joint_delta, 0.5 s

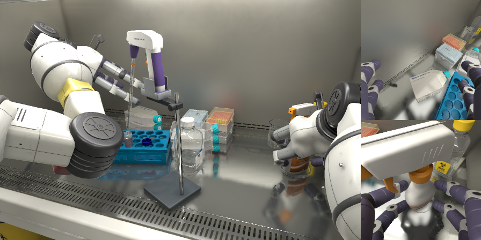R joints 57 10 -42 68 51 -66 77, 1001 2 74, 47 51 -72, 74 -67 1, 65, tips 29 -44 235, 29 47 235, -29 45 235, -29 -46 235. L joints 60 -20 63 123 -14 -115 15, 737 592 219, 79 -14 -60, -18 -98 -1, 202, tips 29 117 235, 29 -117 234, -29 -117 234, -29 117 234. Torso joints 626. Camera 322 -328 501, 53 74 -41, 80 -60 -5

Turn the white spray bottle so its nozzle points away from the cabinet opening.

R500500500500501500500478t500511498i500487497m500486498r500512498
